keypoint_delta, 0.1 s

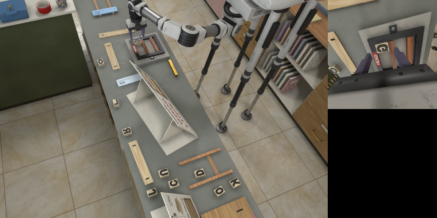R -118 1125 1234, 0 100 0, 93 0 37, 64. Base. Camera 1212, 3 84 53, 100 -4 0

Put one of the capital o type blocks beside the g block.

R500500500 B505493500
